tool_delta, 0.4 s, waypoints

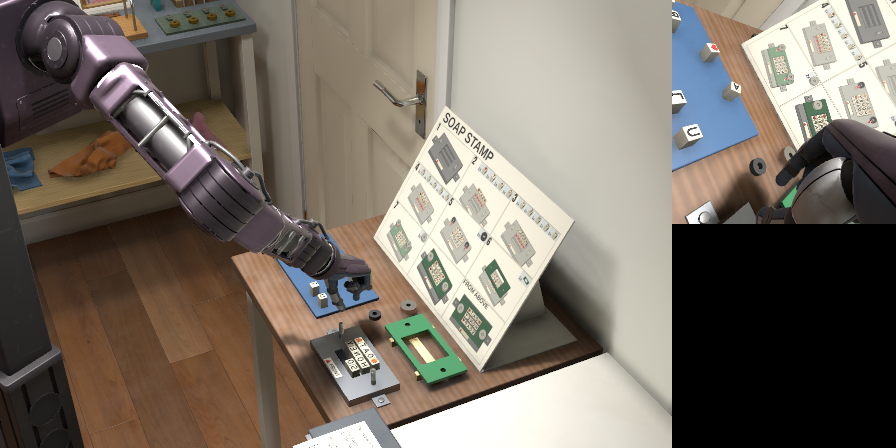R -5 1065 1301, 12 99 -6, 69 -4 73, 12, tips 13 22 105, 13 57 105, 5 37 62, -9 34 55, -18 33 50. Base. Camera 1140, -1 57 82, 100 3 0

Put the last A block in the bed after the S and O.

R567577494499514445499t500500500i500500500m500500500r500500500l500500499 B500500500
